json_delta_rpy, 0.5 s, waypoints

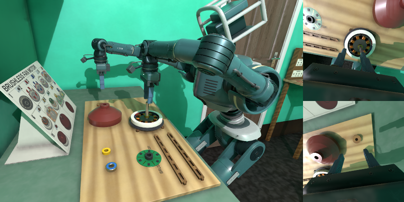R 569 -273 139, 0 1 -100, -2 -100 -1, 60. L 393 2 155, 0 0 -100, 0 -100 0, 44. Base. Camera 611 671 431, -31 -87 -38, -95 31 5

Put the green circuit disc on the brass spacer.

{"right": {"position": {"x": 0.1, "y": 0.3, "z": 0.1}}, "left": {"position": {"x": 47.3, "y": 181.4, "z": -81.3}}, "base": {"forward": -0.1, "left": 0.0, "turn_left": 0.0}}
